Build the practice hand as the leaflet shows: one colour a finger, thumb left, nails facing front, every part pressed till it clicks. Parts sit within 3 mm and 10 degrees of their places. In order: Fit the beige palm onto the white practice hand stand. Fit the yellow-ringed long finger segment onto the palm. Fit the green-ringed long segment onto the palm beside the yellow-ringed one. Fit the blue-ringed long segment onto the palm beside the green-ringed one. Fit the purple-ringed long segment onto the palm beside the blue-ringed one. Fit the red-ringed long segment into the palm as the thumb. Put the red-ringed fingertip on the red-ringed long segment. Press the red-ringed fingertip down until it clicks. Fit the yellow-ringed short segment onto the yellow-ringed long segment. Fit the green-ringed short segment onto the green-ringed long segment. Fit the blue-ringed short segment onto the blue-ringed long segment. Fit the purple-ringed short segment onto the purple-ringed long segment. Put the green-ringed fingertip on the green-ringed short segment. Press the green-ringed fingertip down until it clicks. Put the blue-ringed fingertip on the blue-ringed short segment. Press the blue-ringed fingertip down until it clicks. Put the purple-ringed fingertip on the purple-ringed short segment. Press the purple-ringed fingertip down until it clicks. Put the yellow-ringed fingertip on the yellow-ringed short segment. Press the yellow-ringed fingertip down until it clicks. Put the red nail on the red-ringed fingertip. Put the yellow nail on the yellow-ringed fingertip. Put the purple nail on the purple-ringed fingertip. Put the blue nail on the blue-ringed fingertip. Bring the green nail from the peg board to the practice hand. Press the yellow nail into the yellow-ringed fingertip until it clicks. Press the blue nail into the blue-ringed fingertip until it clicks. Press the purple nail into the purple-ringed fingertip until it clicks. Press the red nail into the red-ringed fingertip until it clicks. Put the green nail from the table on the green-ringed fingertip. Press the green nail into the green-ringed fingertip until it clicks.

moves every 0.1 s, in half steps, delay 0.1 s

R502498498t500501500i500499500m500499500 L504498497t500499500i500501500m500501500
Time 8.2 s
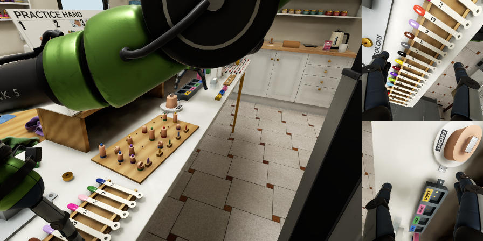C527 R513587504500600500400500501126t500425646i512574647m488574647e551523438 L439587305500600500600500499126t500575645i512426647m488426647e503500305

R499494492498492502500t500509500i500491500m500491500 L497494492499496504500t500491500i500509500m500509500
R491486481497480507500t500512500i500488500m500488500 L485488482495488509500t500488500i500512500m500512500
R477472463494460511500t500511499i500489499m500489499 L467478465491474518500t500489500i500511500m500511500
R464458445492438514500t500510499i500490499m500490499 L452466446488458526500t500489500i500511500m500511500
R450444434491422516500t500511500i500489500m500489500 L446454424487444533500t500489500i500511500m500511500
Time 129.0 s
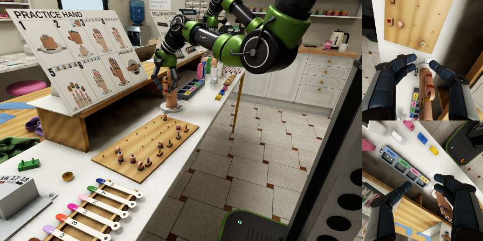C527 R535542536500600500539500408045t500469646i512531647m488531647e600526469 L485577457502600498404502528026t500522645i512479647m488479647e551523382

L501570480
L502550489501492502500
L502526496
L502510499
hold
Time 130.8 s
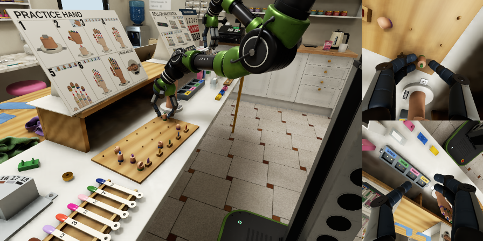C527 R535542536500600500539500408045t500469646i512531647m488531647e600526469 L484601453500600500401500515026t500522645i512479647m488479647e550522383

Lt500496500i500504500m500505500
L501500497i500505500m500506500
Lt500495500i500505500m500506500
Lt500495500i500505500m500506500
Lt500495500i500505500m500506500
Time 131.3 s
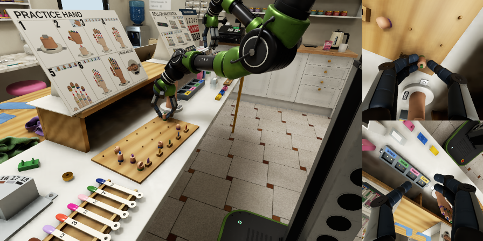C527 R535542536500600500539500408045t500469646i512531647m488531647e600526469 L484602453500600500401500515014t500516645i512485647m488485647e550522383

Lt500495500i500505500m500506500
Lt500498500i500506500m500506500
Lt500497499i500503499m500503499
Lt500490495i500508496m500507496
Lt500483492i500512494m500511494
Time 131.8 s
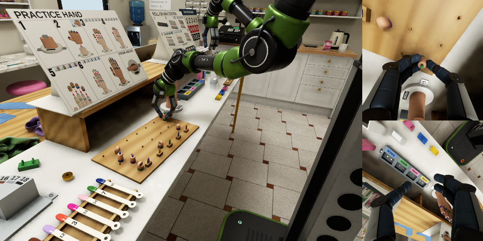C527 R535542536500600500539500408045t500469646i512531647m488531647e600526469 L484602453500600500401500515007t500514645i512488647m488490647e550522383

Lt500482492i500514494m500513494
Li500514494
Lt500485493
Lt500485493
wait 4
L500498500
hold
hold
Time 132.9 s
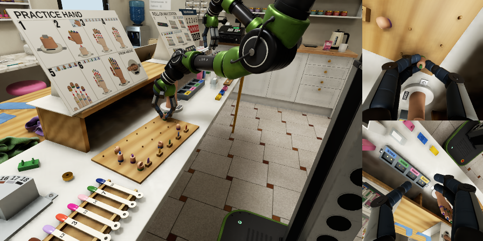C527 R535542536500600500539500408045t500469646i512531647m488531647e600526469 L484602454500600500401500515005t500512644i512488647m488491646e550522383

hold
L502486499
L502468499
L502440499
L503418501500498500500
L504394509499496498500
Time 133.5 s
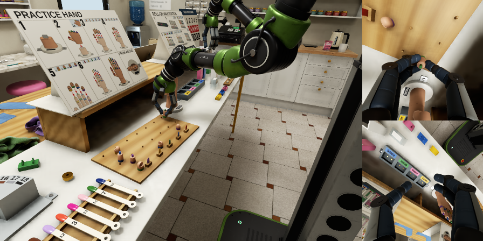C527 R535542536500600500539500408045t500469646i512531647m488531647e600526469 L484597454500600500401500515005t500512644i512488647m488491646e551523382

L506380520498494497500
L504372528498492497500
L506368534497492495500
L505368537498490494500i500515493
L507368539498490494500
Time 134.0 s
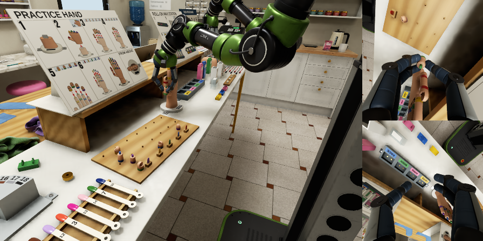C527 R535542536500600500539500408045t500469646i512531647m488531647e600526469 L485571458501600499401501510005t500512644i512488647m488491646e550522385

L508376548497490495500
L512390564497492495500
L515424588498494497500
L516458604498494497500
L516490597
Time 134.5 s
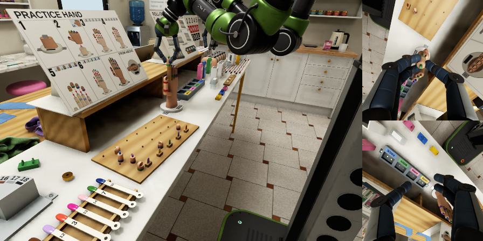C527 R535542536500600501539500408045t500469646i512531647m488531647e600526469 L487545474505600498400505503005t500512644i512488646m488491646e543511404

L514508575499496498500
L509520542
L506524516
L503518501
hold
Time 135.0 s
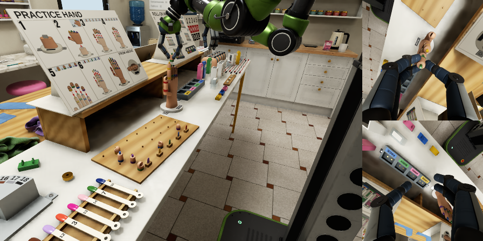C527 R535542536500600500539500408045t500469646i512531647m488531647e600526469 L489548487506600497400507501005t500512644i512488646m488491646e541505412

hold
hold
hold
hold
hold
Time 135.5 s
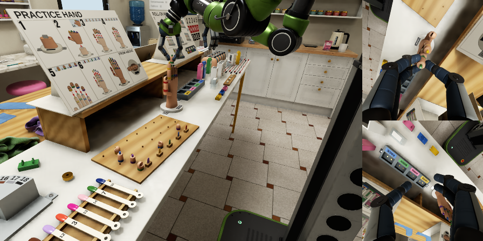C527 R535542536500600500539500408045t500469646i512531647m488531647e600526469 L489549487506600497400506501005t500512644i512488646m488491646e541505412

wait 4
L501498494
hold
hold
L501498497
hold
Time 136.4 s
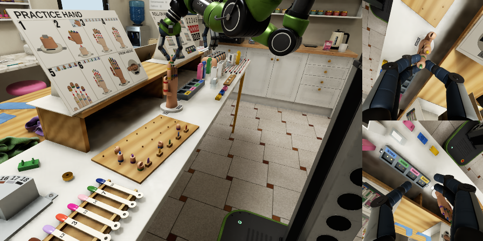C527 R535542536500600500539500408045t500469646i512531647m488531647e600526469 L489549487506600497400506501005t500512644i512488646m488491646e541506411

hold
L501502497
L499506496
L499508496
L499510496
L501510497
L501512497
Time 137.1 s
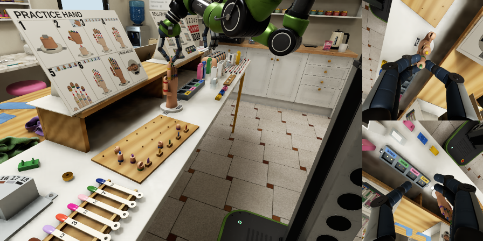C527 R535542536500600500539500408045t500469646i512531647m488531647e600526469 L489551487506600497400506501005t500512644i512488646m488491646e541506411

L502512496
L502510496
L502510496
L502512496
L502514496
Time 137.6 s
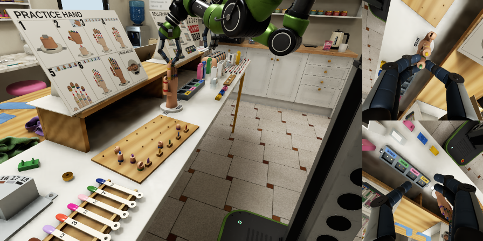C527 R535542536500600500539500408045t500469646i512531647m488531647e600526469 L489552487506600497400506501005t500511644i512488646m488491646e541506411

L502516496
L504518495
L504516495
Lt500487494i500516493m500512495
hold
hold
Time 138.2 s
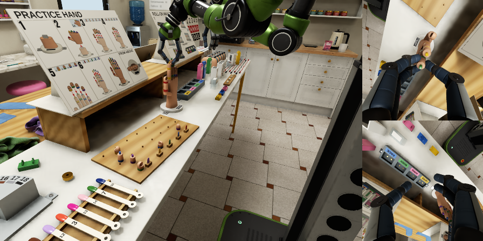C527 R535542536500600501539500408045t500469646i512531647m488531647e600526469 L489553487506600497400506501005t500512644i512489646m488491646e541506411

L502506496
L501500494t500489496i500512495m500509497
L501496494t500496499i500504499m500503499
L501496497t500501500i500499500m500499500
L502496496t500502500i500498500m500498500
L502494496t500503500i500497500m500497500
L502478496t500504500i500497500m500496500
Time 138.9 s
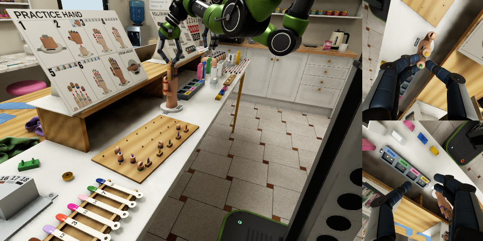C527 R535542536500600500539500408045t500469646i512531647m488531647e600526469 L489552487506600497400506501011t500514644i512485646m488488646e542506411

L500464493t500508501i500494500m500490500
L494454480500498500500t500506501m500490500
L488460460498496501500i500496500m500494500
L477480426498492501500
L469500398498488501500
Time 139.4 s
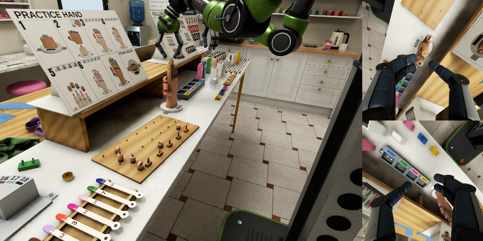C527 R535542536500600500539500408045t500469646i512531647m488531647e600526469 L487545483506600497400506500025t500521645i512480647m488479646e541506410

L462520381500482500500m500501500
L461532377499478503500
L463542378499474503500
L464548380498472504500
L463552383499470503500
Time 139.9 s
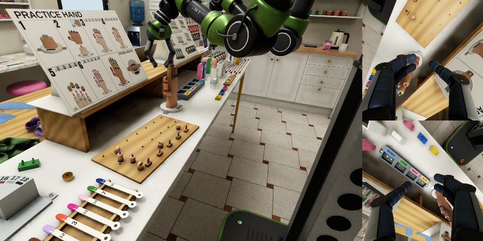C527 R535542536500600500539500408045t500469646i512531647m488531647e600526469 L479551458505600498401505485025t500521645i512479647m488480646e542516395

L463554383499470503500
L463554383499468503500
L463554383499468503500
L463554383499468503500
L464554385499470503500
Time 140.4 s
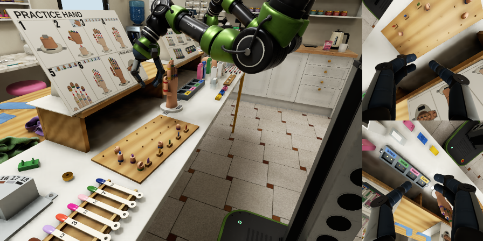C527 R535542536500600500539500408045t500469646i512531647m488531647e600526469 L469564430504600499409503459025t500521645i512479647m488480646e546522379

L464554385498470504500
L464554385498470504500
L464554385499468503500
L465556382499468503500
L463554383499468503500
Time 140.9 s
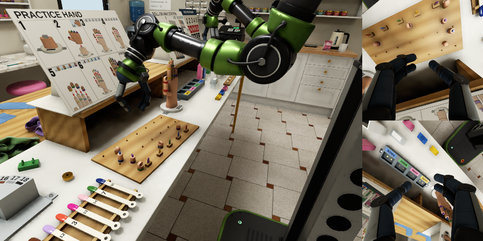C527 R535542536500600500539500408045t500469646i512531647m488531647e600526469 L461577404503600499421502439025t500521645i512479647m488480646e547525370

L465554386499470503500
L469554398499472503500
L474554414499478503500
L484548443499486503500
L493542471
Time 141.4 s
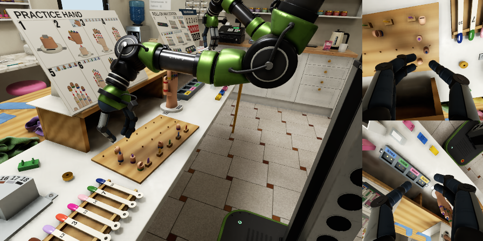C527 R535542536500600501539500408045t500469646i512531647m488531647e600526469 L454589383502600500434501425025t500521645i512479647m488480646e545525366

L499526491
hold
hold
hold
hold
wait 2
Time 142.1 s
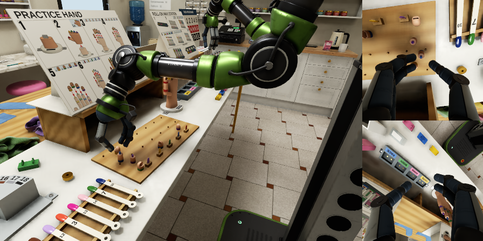C527 R535542536500600501539500408045t500469646i512531647m488531647e600526469 L454592382501600500435500424025t500521645i512479647m488480646e545525366

L502498499500498500500
L502500499
L503508501500494500500
L504516499501488502500
L504528499501484502500
L504538499501482502500
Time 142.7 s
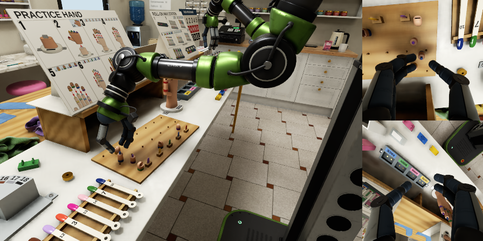C527 R535542536500600501539500408045t500469646i512531647m488531647e600526469 L454594383501600500438500421025t500521645i512479647m488480646e545524366

L503542501
L503538501
L502524499
hold
hold
